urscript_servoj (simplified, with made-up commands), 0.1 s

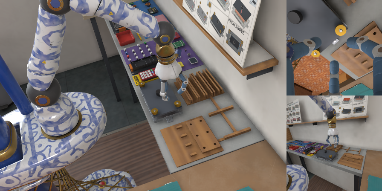R joints 13 22 -3 108 2 50 65, 474 -110 969, 0 1 -100, 16 -99 -1, 48, tips 0 -32 146, 27 16 147, -28 16 146. Torso joints 542. Base. Camera 189 -841 1695, 18 72 -68, 91 -38 -17
servoj([0.2239, 0.3826, -0.0477, 1.8885, 0.0295, 0.8768, 1.1275])
rq_move(169)
set_thumb([0.000, -0.032, 0.146])
set_index([0.027, 0.016, 0.147])
set_middle([-0.028, 0.016, 0.146])
set_torso([0.542])
set_base([0.000, 0.000, 0.0000])

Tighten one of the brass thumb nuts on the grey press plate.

servoj([0.2276, 0.2669, -0.0540, 1.9201, 0.0315, 0.9661, 1.1168])
rq_move(167)
set_thumb([0.000, -0.033, 0.146])
set_index([0.028, 0.016, 0.147])
set_middle([-0.029, 0.017, 0.146])
